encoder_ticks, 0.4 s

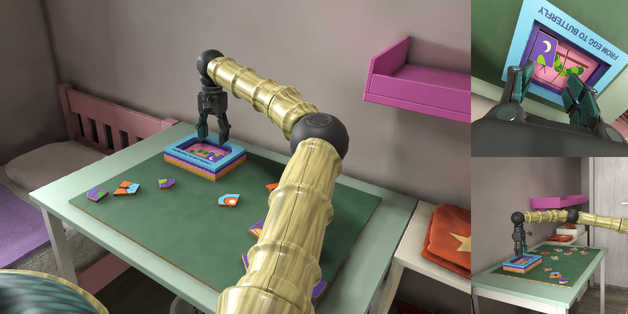R joints 104 26 80 59 -78 -95 -121, 961 -200 96, -2 -1 -100, 45 89 -2, 62. Torso joints 414. Camera -114 -228 619, 87 -4 -49, -3 -100 2
3229,2347,2963,2718,1164,971,671,62,414

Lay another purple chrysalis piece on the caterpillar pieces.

3229,2351,2964,2718,1166,978,672,62,414
